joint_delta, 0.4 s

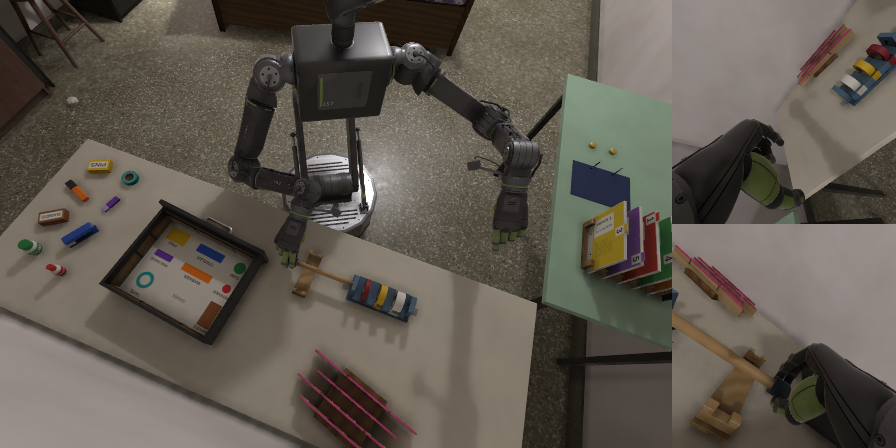R joints 32 26 -39 112 -15 -94 62, 553 -219 51, 37 -19 -91, 80 -44 41, 22, tips 15 27 124, 23 64 125, 6 64 125, -10 42 56, -22 42 51. L joints 71 49 -39 86 59 -76 -11, 623 337 233, 29 21 -93, -86 49 -16, 49, tips 15 -4 125, 15 -90 125, 6 -44 75, -10 -41 66, -22 -39 59. Torso joints 306. Base. Camera 882 -185 1024, -40 11 -91, 15 99 5

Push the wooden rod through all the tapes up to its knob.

R510484494486492498499485t502524492i499488496m500489495r500500500l501500501 L500500500500500500500501t500500500i500500500m500501501r500500500l500500500 B500500500
